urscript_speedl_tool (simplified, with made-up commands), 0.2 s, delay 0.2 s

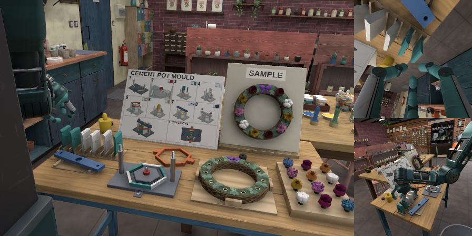R -428 373 920, 0 90 44, -98 -8 18, 29, tips 0 -23 152, 20 11 152, -20 11 152. Base. Camera 520, 1 37 93, 100 -4 0

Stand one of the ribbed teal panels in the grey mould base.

speedl(in_tool([0.010, 0.003, 0.044, 0.06, 0.09, -0.04]), a=5)
rq_move(206)
set_thumb([0.000, 0.000, 0.000])
set_index([0.000, 0.000, 0.000])
set_middle([0.000, 0.000, 0.000])
set_base([0.000, 0.000, 0.00])
